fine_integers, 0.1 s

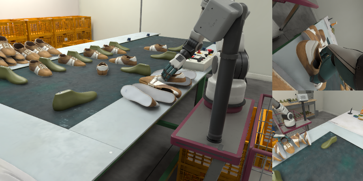R 608 -307 72, 50 3 -87, 1 100 4, 64, tips 16 9 125, 21 90 126, 3 87 125, -12 82 121. Camera 149 905 477, 45 -82 -36, -87 -49 4
60782,-30743,7204,240,26206,476,6406,1579,927,12465,2117,8963,12551,344,8705,12540,-1205,8234,12124

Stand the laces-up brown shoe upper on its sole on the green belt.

63781,-30951,11076,253,26194,491,4920,1730,3715,12066,2047,7007,12444,401,7783,12432,-1209,8252,12123
